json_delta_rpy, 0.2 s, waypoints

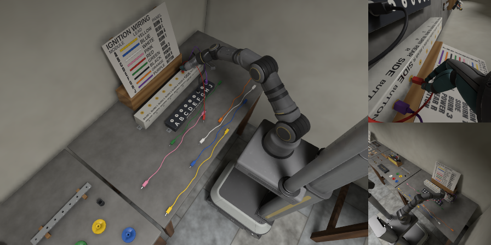R 686 -105 980, 70 -18 -69, 26 97 1, 0, tips 13 30 105, 13 48 106, 5 37 62. Base. Camera 149 630 1873, 31 -43 -85, -81 -59 1

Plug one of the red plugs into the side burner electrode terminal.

{"arm": {"position": {"x": 0.0, "y": 0.0, "z": -0.1}, "thumb": {"thumb_x": 0.0, "thumb_y": 4.5, "thumb_z": 0.0}, "index": {"index_x": 0.9, "index_y": -4.5, "index_z": -0.1}, "middle": {"middle_x": -0.2, "middle_y": 0.3, "middle_z": 0.0}}}
